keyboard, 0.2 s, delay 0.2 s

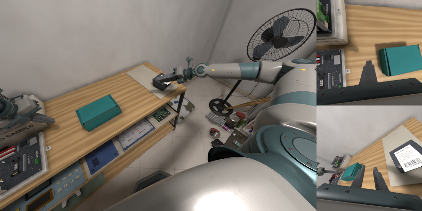R 11 431 575, -87 42 26, 49 75 44, 32. L -554 471 287, -2 94 33, 74 -21 64, 0. Base. Head -24 50. Camera 608, 0 77 64, 100 0 0

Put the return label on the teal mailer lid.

R> d20 f2 w11 k4 e6 j5
